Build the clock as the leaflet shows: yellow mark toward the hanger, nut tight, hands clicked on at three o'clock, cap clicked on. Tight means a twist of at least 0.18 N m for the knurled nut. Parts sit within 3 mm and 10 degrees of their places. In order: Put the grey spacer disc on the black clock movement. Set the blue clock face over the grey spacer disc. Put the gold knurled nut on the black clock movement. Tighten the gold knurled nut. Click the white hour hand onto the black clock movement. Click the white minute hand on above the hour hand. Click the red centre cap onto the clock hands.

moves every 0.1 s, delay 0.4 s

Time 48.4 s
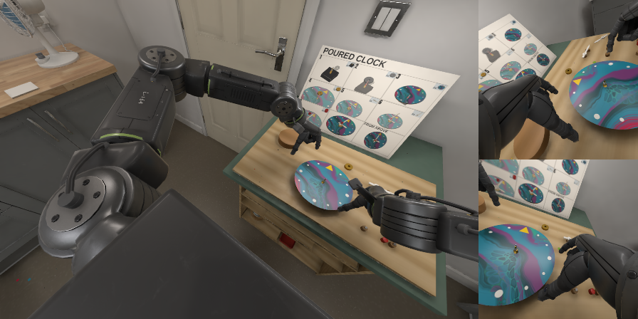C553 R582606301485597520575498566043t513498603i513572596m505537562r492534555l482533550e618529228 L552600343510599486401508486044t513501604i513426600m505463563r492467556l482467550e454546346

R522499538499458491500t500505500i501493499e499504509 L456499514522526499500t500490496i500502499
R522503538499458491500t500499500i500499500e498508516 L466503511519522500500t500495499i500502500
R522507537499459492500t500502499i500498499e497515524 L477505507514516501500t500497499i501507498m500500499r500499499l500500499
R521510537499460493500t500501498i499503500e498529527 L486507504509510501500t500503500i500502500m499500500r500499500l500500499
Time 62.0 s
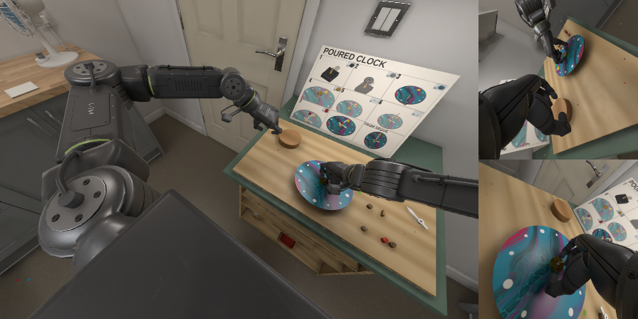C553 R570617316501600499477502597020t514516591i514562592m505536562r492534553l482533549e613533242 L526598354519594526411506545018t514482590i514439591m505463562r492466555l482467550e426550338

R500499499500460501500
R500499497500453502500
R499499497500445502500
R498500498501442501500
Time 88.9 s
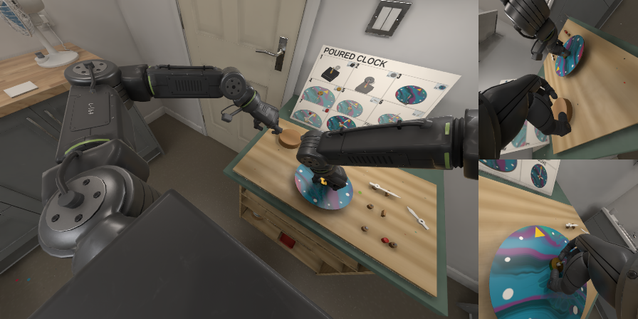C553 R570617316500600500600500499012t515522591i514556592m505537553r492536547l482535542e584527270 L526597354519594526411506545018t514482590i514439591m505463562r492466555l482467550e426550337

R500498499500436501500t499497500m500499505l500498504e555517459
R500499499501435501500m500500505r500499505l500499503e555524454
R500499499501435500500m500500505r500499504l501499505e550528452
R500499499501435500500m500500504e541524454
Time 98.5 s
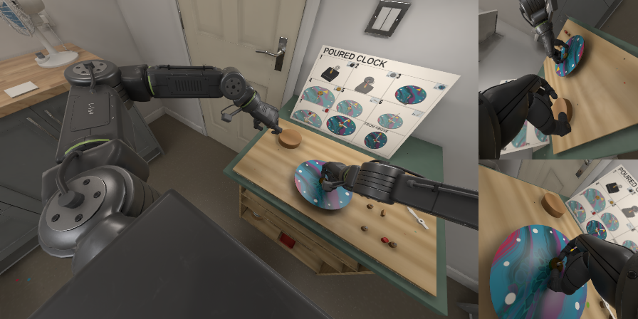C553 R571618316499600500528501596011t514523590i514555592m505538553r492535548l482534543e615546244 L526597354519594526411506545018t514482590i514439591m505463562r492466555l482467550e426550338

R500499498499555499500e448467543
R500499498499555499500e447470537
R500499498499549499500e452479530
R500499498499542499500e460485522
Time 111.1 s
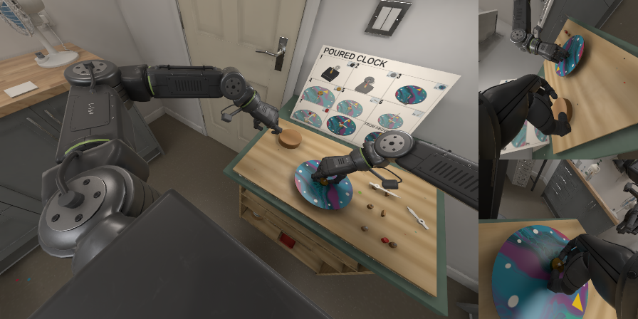C553 R570618317500600500401500515011t514522590i515555591m505537559r492534552l482533548e614557247 L526597354519594526411506545018t514482590i514439591m505463562r492466555l482467550e426550337

R501500499501524500500t503510496i502488494m500500498r500500498e507489488
R501500499500525500500t503512495i502486493m500501498r500500498l500500498
R501500499500526500500t504514494i502485492r500501498
R501499498500526500500t504516493i503484491l500501499
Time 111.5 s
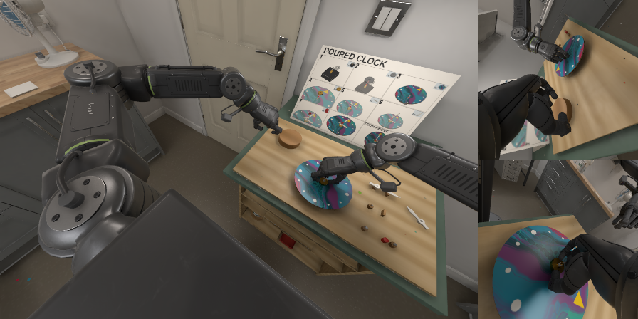C553 R570618317500600500406500533011t512522590i515556592m506537555r492534550l482533545e615556244 L526597354519594526411506545018t514482590i514439591m505463562r492466555l482467550e426550338

R501499497500527500500t505517492i504483490
R501499497500527501500m500500499r499501499e500475496
R501500498501527501500t507517492l500501499
R501500498501526500500e496475502
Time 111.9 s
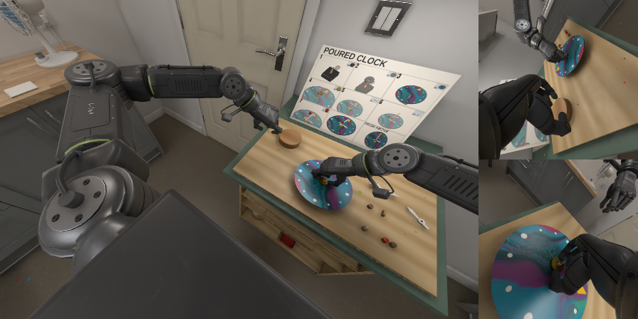C553 R570618317500600500420500560011t511523590i515555591m505538553r492534548l482534543e617550240 L526597354519594526411506545018t514482590i514439591m505463562r492466555l482467550e426550337

R502499498500523500500
R502499498500518500500
R502499498500513500500
R501500498500498500500e500503501
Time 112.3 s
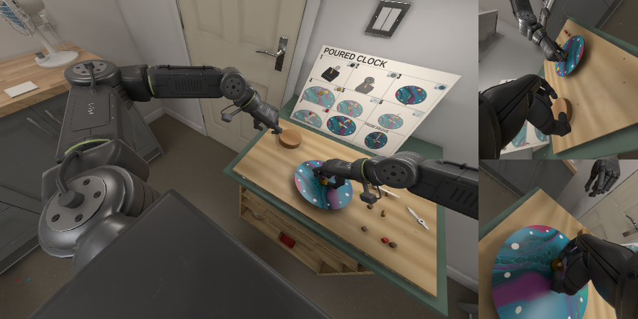C553 R570618317500600500439500580011t510523590i514555591m506538552r491535547l482535543e617542240 L526597354520594526411506545018t514482590i514439591m505463562r492466555l482467550e426550338

R501500499500494500500t510517491r500501500
hold
hold
hold
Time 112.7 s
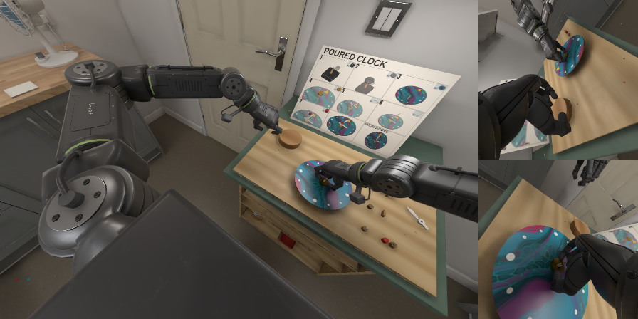C553 R570618316500600500451500587011t509523590i514555591m506538552r491535547l482535543e616539240 L526598354519594526411506545018t514482590i514439591m505463562r492466555l482467550e426550337

Rt506513495i502487494
Rt502504499i501496499
Rt500499500i500501500
Rt500498500
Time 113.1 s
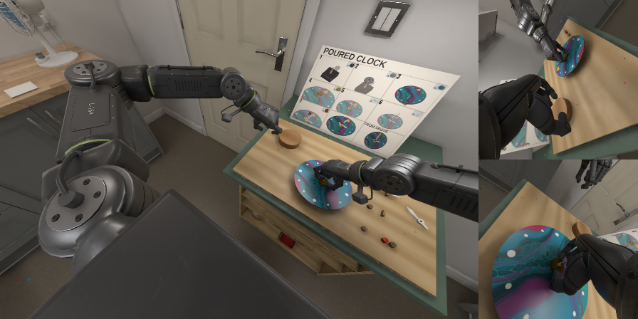C553 R570618317500600500447500585011t511523590i514555591m506538552r491536547l482535542e616540240 L526598354519594526411506545018t514482590i514439591m505463562r492466555l482467550e426550338

R500500498t500497500i500502500
Rt499497500i499502500
Rt500495500i499506500m500499502r500500501l500500501
Rt501496500m500500505r500498503l500499503
R500499499t503498500m500500506r500498505l500498505
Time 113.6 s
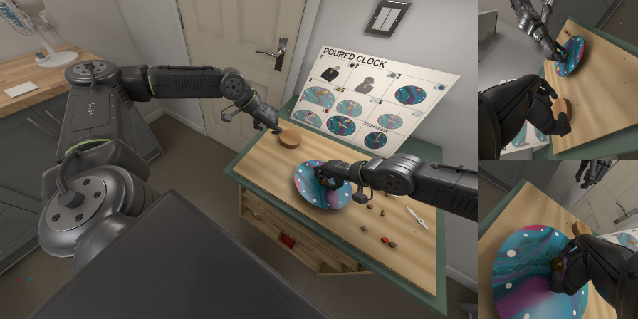C553 R570618316500600500447500585014t511521591i515557592m506538552r491536547l482535542e616540240 L526598354519594526411506545018t514482590i514439591m505463562r492466555l482467550e426550338

Ri500501500m500500505r500499503l500499503
Rt502500500m500500505r500500502
Rm500499504r500500502l501499502
Rl501499503
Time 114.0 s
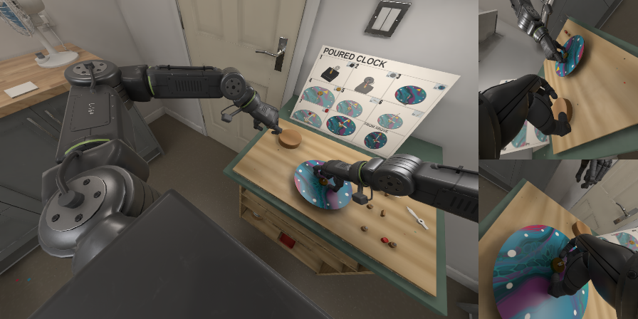C553 R570618316500600500447500585021t512517591i514562592m506537557r492534551l482534546e616540240 L526598354519594526411506545018t514482590i514439591m505463562r492466555l482467550e426550338

hold
Rr500500502
Rl500500501
Rt500501500i500499500r500500502
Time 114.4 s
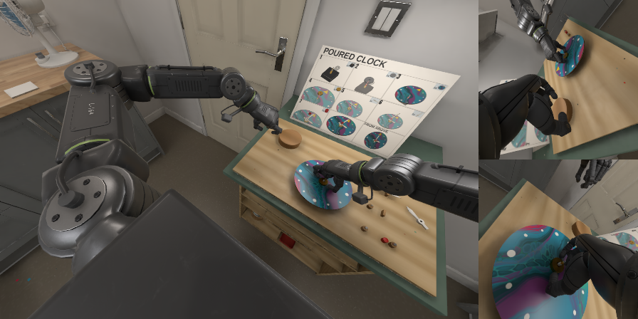C553 R570618317500600500447500585020t513517591i514562592m506536562r492534553l482533548e616540240 L526598354519594526411506545018t514482590i514439591m505463562r492466555l482467550e426550338

R499493499t500503499i500497499
R499483498t501509498i501491497m500500498r500500499l500501499
R503475497502505499500t500503499i500497499m500501500r500499500l501500500
R508472494505513497500t501509498i501492497m500500498r500500498l500500498e504486483
R515475489509523496500t500497501i499504501m500500501r500500501l500500501e510498472
R523479485513532495500i499504502
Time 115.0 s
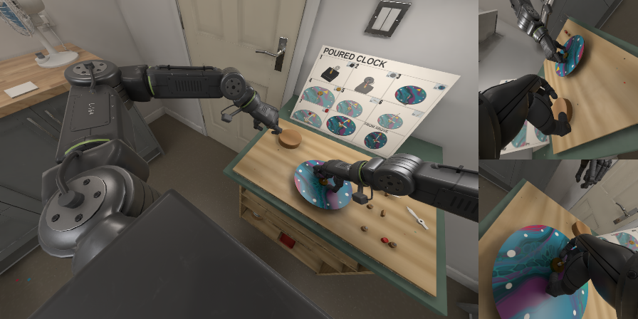C553 R570616316500600500447500585015t514520590i514559591m506536562r492534555l482533550e616539239 L526598354519594526411506545018t514482590i514439591m505463562r492466555l482467550e426550338

R531484482516538497500
R537486481518541498500
R541489479518543500500
R543492478517543502500
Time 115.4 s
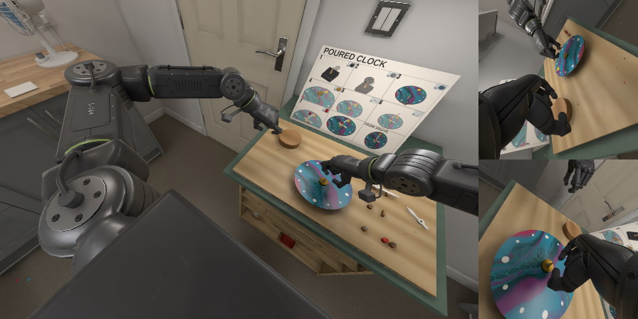C553 R575608314505600508467494594012t514522590i514558591m506536561r492534555l482533550e619537230 L526598354520594526411506545018t514482590i514439591m505463562r492466555l482467550e426550338

R545495476515543505500e504519472
R547498476513543508500e503510476
R549500476510543510500e501506482
R549502476506543511500e501505487
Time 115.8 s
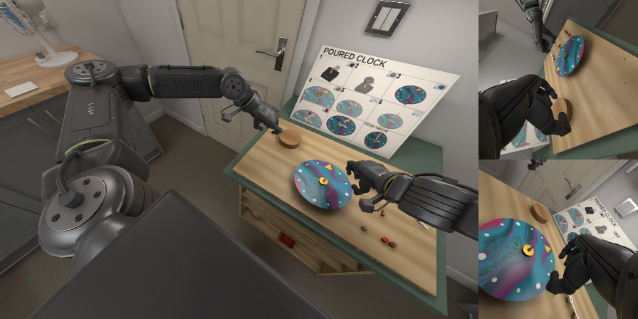C553 R586604309513597522509477597016t514520590i514560592m506536562r492534555l482533550e623548217 L526597354519594526411506545018t514482590i514439591m505463562r492466555l482467550e426550338

R549505476503543513500e500505491
R548508477500543514500e499492501
R547511479497543515500e498473512
R545512480494543515500e496460521
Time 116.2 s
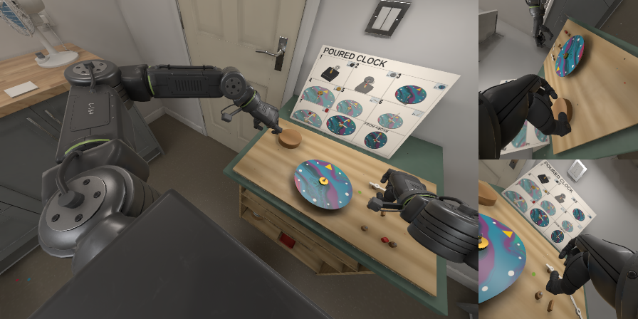C553 R605603300516594529562468571016t514520590i514560592m506536562r492534555l482533550e624551209 L526597354519594526411506545018t514482590i514439591m505463562r492466555l482467550e426550338

R542514481491542514500e494461528
R538517482489541513500e492467534
R532519485488537511500e491477538
R525521489489532509500e491486538
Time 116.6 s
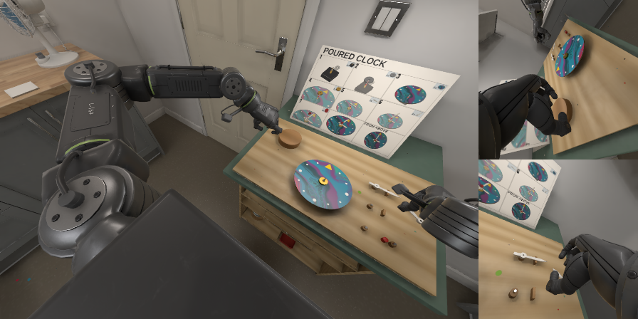C553 R621606293511597520593483531016t514520590i514560592m506536562r492534555l482533550e624545210 L526597354519594527411506545018t514482590i514439591m505463562r492466555l482467550e426550338

R517520493491523506500e493496532
R509519495494514503500e496503522
R504515496e498506514
R502510497
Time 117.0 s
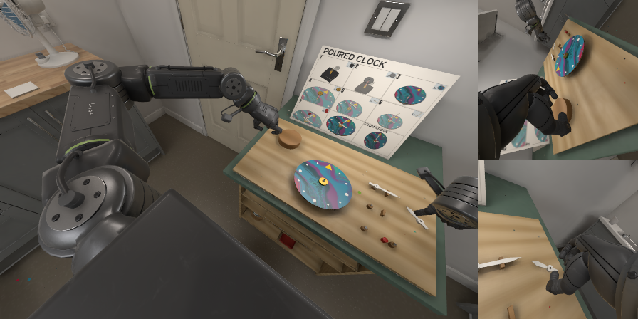C553 R631612288504600507600497493016t514520590i514560592m506536562r492534555l482533550e621536221 L526598354519594526411506545018t514482590i514439591m505463562r492466555l482467550e426550338

hold
hold
hold
hold
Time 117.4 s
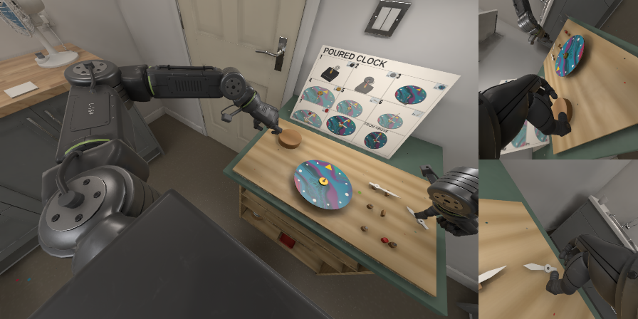C553 R635618286500600500597500476016t514520590i514560592m506536562r492534555l482533550e620537226 L526597354519594526411506545018t514482590i514439591m505463562r492466555l482467550e426550338

hold
R499500499
hold
R499500500
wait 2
R499499499
hold
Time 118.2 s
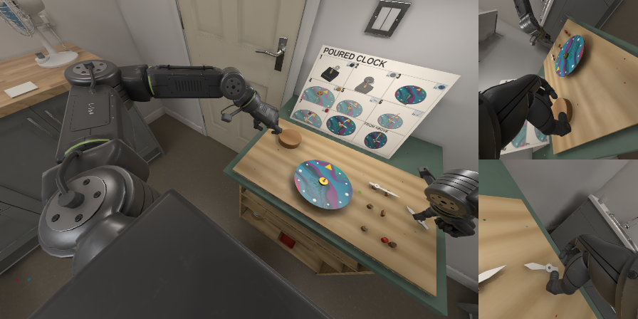C553 R635619286500600500597500477016t514520590i514560592m506536562r492534555l482533550e620537226 L526597354519594526411506545018t514482590i514439591m505463562r492466555l482467550e426550338

hold
R500502499
R500506500
R500510500500501501500
R500512500
R500512500
R500510500
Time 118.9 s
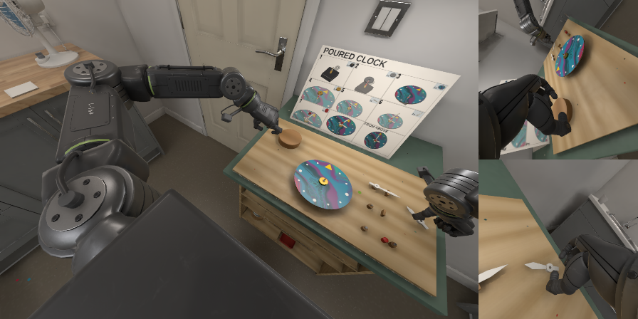C553 R635620286500600500597500477016t514520590i514560592m506536562r492534555l482533550e620538227 L526597354519594526411506545018t514482590i514439591m505463562r492466555l482467550e426550338

R500507499
Ri500499500
R499502499t501505500i501495500
hold
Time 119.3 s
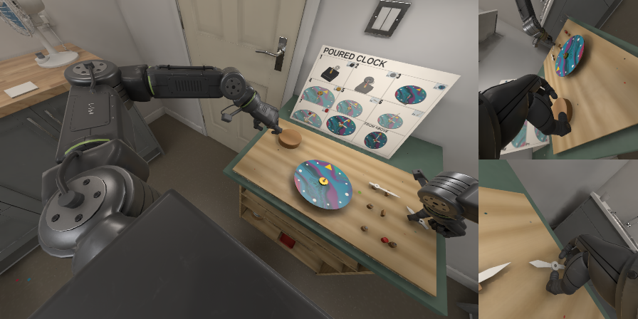C553 R635624287499600500597501476016t514520590i514560592m506536562r492534555l482533550e620540228 L526597354519594526411506545018t514482590i514439591m505463562r492466555l482467550e426550338

Ri501495500
Rt500502500i500496500
Ri500496500
Rt500501500i500496501
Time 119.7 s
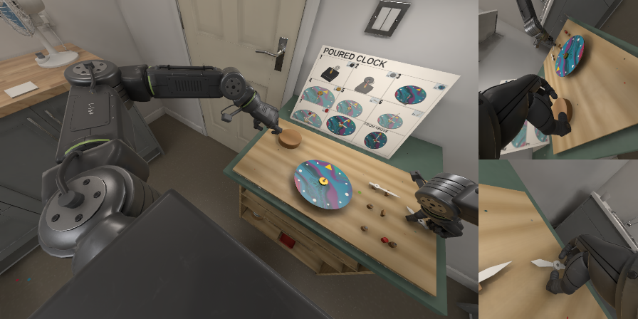C553 R635625287500600500597500476010t515523590i515556591m506536562r492534555l482533550e620541229 L526597354519594526411506545018t514482590i514439591m505463562r492466555l482467550e426550338

Rt500502500i500496501
Rt500503500i500496501
Rt500499500i500500501
Rt500501499i500498499r500500499l501500499
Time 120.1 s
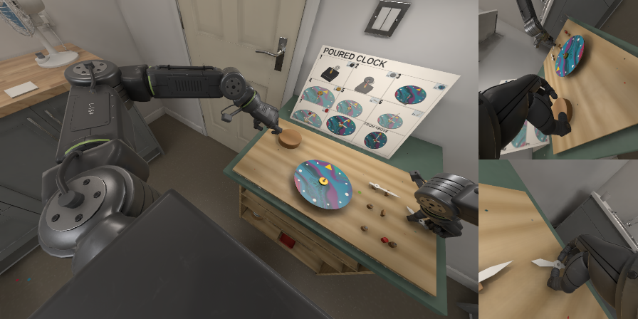C553 R635625287500600500597500476006t515525590i515552591m506536562r492534555l482533550e620541229 L526597354519594526411506545018t514482590i514439591m505463562r492466555l482467550e426550338

Rt500503498i500497498m500500497r500500497l501500498
hold
R500499499t500504499l500500498
R500498499m500500497r500500498l500500498
R500495499r500500498
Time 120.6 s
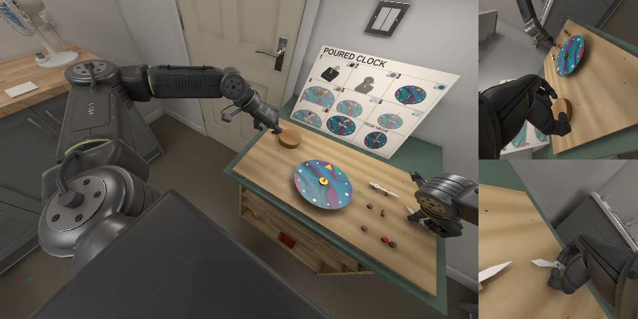C553 R635625287500600500597500476005t515525590i515550591m506536562r492534555l482533550e620541229 L526597354519594526411506545018t514482590i514439591m505463562r492466555l482467550e426550338

R500492499i501496499m500500497r500500498l500500498
R499490499
R499490499t501504499m500500498r500501498l500501498
R499491499
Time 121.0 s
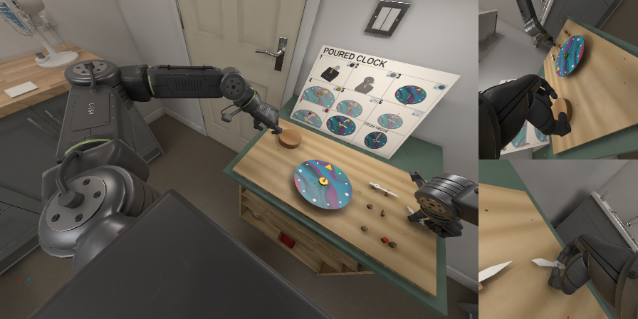C553 R635625287499600500597500476004t514526590i515550591m506536557r492534552l482533547e620540228 L526597354519594526411506545018t514482590i514439591m505463562r492466555l482467550e426550338

R500493499
hold
Rm500501499r500501499l500501499
hold
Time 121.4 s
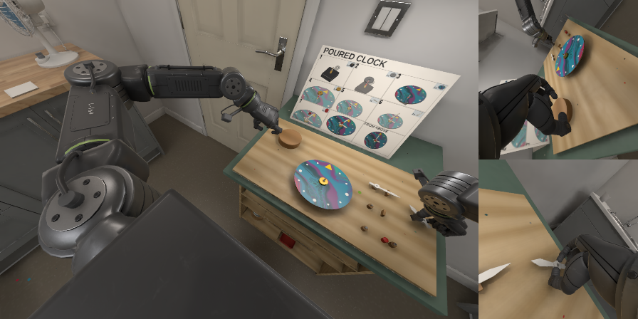C553 R635622287500600500597500476004t515526590i516550591m506536555r492534550l482534545e620539227 L526597354519594526411506545018t514482590i514439591m505463562r492466555l482467550e426550338

hold
R498493500500496500500
R496487500501491500500e500491493
R493483502501483500500e500488489
R490484503501475500500e501488484
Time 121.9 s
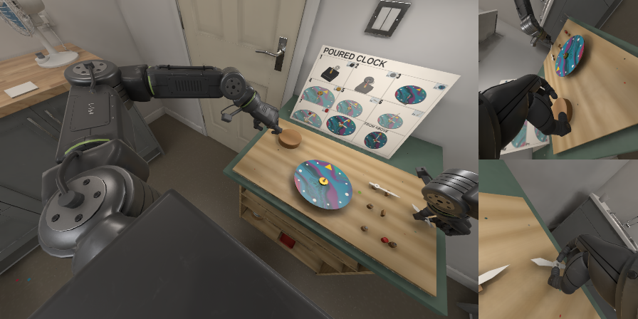C553 R635621287499600500597500476004t515526590i516550591m506537554r492535549l482535544e620539227 L526597354519594526411506545018t514482590i514439591m505463562r492466555l482467550e426550338

R486485505500468500500
R482485507500462501500
R478486509500458501500e505504471
R476488510501457501500e507516467
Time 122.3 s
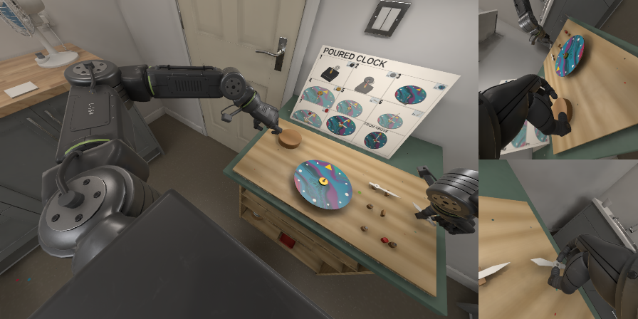C553 R633616288500600500600500493005t515526590i516550591m506537554r492535548l482535544e620535223 L526598354519594526411506545018t514482590i514439591m505463562r492466555l482467550e426550338

R474490510501456501500e507524468
R474491511502456501500
R473492511502456501500
R472493512502456501500e501509487
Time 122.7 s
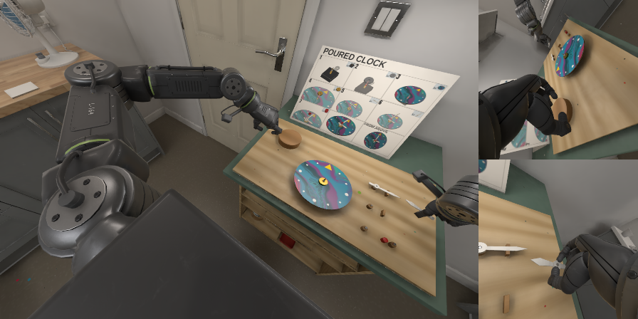C553 R626612291499600499592501539005t515526590i516550591m506537554r492535548l482535544e622536214 L526598354519594526411506545018t514482590i514439591m505463562r492466555l482467550e426550338

R471493513501456501500e501506492
R471494513501456502500e500502499
R470495513502456502500e500498503
R470496513502456502500e500497509
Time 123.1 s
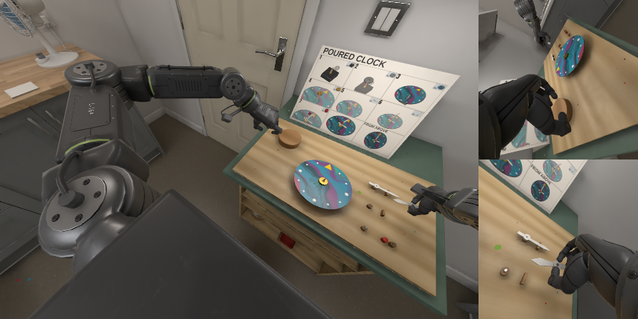C553 R617609295498600500560501580004t515527590i516550591m506537554r492535548l482535544e623541207 L526598354519594526411506545018t514482590i514439591m505463562r492466555l482467550e426550338

R470497513502456502500e500498514
R470498513502456502500e500501519
R470498513502456502500
R470498513502457502500
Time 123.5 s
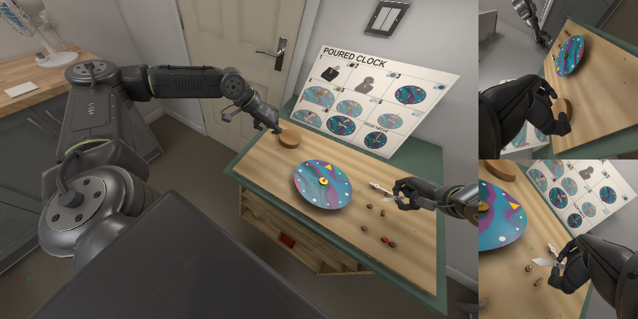C553 R608608299497600499518501598004t515527590i516550591m506537554r492535548l482535544e623540207 L526597354519594526411506545018t514482590i514439591m505463562r492466555l482467550e426550338

R470499513502456502500i500495498
R469499513502456502500
R469500513502456502500
R470500513502456502500e491517544
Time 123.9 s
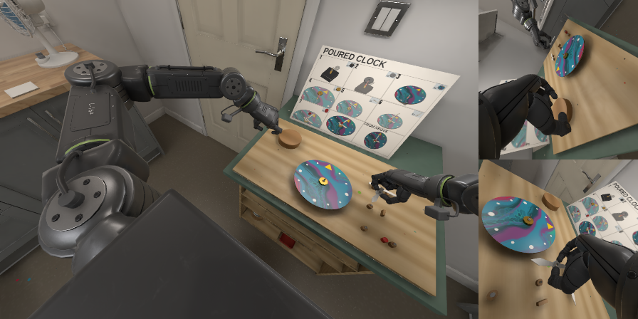C553 R598607303497600499466500594004t515527590i516550591m506537554r492535548l482535544e623542214 L526598354519594526411506545018t514482590i514439591m505463562r492466555l482467550e426550338

R471501512502456502500e488514546
R472501512502456502500e484510549
R473502511502456501500e481509548
R474503510503457501500e478508549
